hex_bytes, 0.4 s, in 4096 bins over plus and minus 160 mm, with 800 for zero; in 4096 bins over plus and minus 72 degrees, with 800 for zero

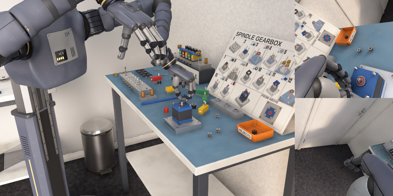R -25 192 730, 0 100 0, 87 0 -49, 96, tips 15 -12 123, 21 106 124, 4 106 125, -13 107 122, -28 104 102. L 119 468 1119, -1 100 0, -96 -1 29, 7, tips 16 -35 123, 23 -58 125, 6 -58 125, -10 -40 61, -21 -40 56. Base. Camera 575, -2 38 92, 100 5 0

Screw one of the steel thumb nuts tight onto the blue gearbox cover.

8008008008008008000008008008008008008008008008008008008008008008007FD8078057FA7F6C1FFFF8008008008008008008008008008027FB7DB7F87F67E3800800800
